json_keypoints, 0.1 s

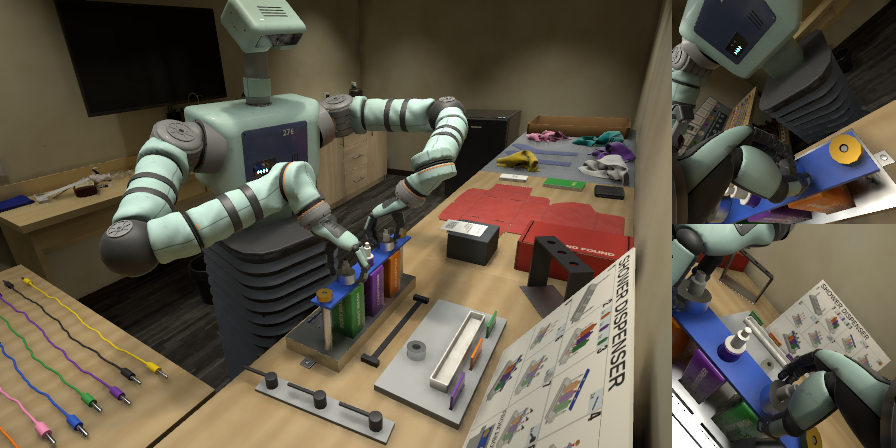R 446 -86 157, 0 0 -100, 95 32 0, 48, tips 13 9 105, 20 69 105, 6 70 105. L 403 70 158, 0 0 -100, 82 57 0, 24, tips 25 -22 104, 21 -56 105, 7 -61 106. Base. Camera 943 -502 544, -72 57 -40, 64 76 -6
{"right": {"points": [446.2, -86.1, 277.2, 413.9, -96.9, 157.2, 478.7, -75.1, 157.3], "thumb": [12.6, 8.8, 104.5], "index": [19.6, 69.4, 105.2], "middle": [5.6, 70.2, 105.3]}, "left": {"points": [403.2, 70.2, 277.6, 421.3, 82.6, 157.6, 384.8, 57.1, 157.7], "thumb": [24.8, -21.6, 103.8], "index": [21.2, -56.4, 105.2], "middle": [6.7, -60.9, 106.1]}, "base": [0.0, 0.0, 0.000]}

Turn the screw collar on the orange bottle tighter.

{"right": {"points": [446.7, -86.8, 276.9, 414.5, -97.6, 156.9, 479.1, -75.8, 156.9], "thumb": [12.8, 8.9, 104.6], "index": [19.7, 69.2, 105.1], "middle": [5.5, 70.6, 105.4]}, "left": {"points": [404.0, 67.7, 277.9, 423.1, 80.7, 157.9, 384.9, 53.9, 158.0], "thumb": [22.8, -19.6, 103.8], "index": [21.2, -57.4, 105.2], "middle": [6.7, -62.9, 106.1]}, "base": [-0.1, 0.0, 0.000]}
